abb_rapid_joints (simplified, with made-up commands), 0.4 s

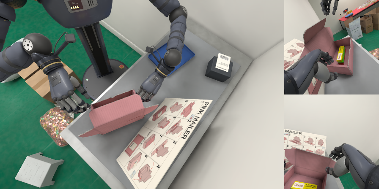R joints 49 48 -50 139 17 -84 83, 511 -128 1133, 46 31 -83, 89 -19 42, 36, tips 15 21 125, 21 72 126, 4 72 125, -13 73 122, -27 75 109. L joints 38 44 -45 103 83 -55 -23, 512 99 973, -1 -30 -95, -48 84 -25, 36, tips 15 -21 124, 21 -73 125, 4 -72 125, -12 -73 121, -28 -75 109. Torso joints 768. Camera 716 -47 1617, -28 21 -94, 44 90 7
T_ROB_R: MoveAbsJ [48.7,47.8,-49.9,139.0,17.1,-83.5,83.4], v10, fine, tool0;
T_ROB_R: g_MoveTo 35.8;
T_ROB_R: Set_thumb [14.5,21.4,124.6];
T_ROB_R: Set_index [21.2,72.4,125.7];
T_ROB_R: Set_middle [4.0,72.0,125.1];
T_ROB_R: Set_ring [-12.7,73.0,121.5];
T_ROB_R: Set_little [-27.4,74.6,109.3];
T_ROB_L: MoveAbsJ [38.5,43.5,-44.6,103.0,83.5,-55.1,-22.6], v10, fine, tool0;
T_ROB_L: g_MoveTo 36.5;
T_ROB_L: Set_thumb [15.3,-21.0,124.3];
T_ROB_L: Set_index [21.0,-72.7,125.4];
T_ROB_L: Set_middle [4.1,-72.4,125.0];
T_ROB_L: Set_ring [-12.2,-73.2,121.3];
T_ROB_L: Set_little [-27.6,-75.2,109.2];
Set_torso [768.3];

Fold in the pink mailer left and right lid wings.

T_ROB_R: MoveAbsJ [45.4,58.5,-39.9,133.5,38.6,-74.9,82.2], v150, fine, tool0;
T_ROB_R: g_MoveTo 35.7;
T_ROB_R: Set_thumb [14.7,21.3,124.6];
T_ROB_R: Set_index [21.2,72.4,125.6];
T_ROB_R: Set_middle [4.0,72.1,125.1];
T_ROB_R: Set_ring [-12.7,73.1,121.5];
T_ROB_R: Set_little [-27.4,74.8,109.3];
T_ROB_L: MoveAbsJ [29.0,49.5,-36.0,104.8,88.2,-43.8,-7.7], v150, fine, tool0;
T_ROB_L: g_MoveTo 36.7;
T_ROB_L: Set_thumb [15.4,-20.8,124.3];
T_ROB_L: Set_index [21.4,-72.4,124.8];
T_ROB_L: Set_middle [4.0,-71.9,125.0];
T_ROB_L: Set_ring [-12.2,-73.7,121.2];
T_ROB_L: Set_little [-27.7,-75.0,109.2];
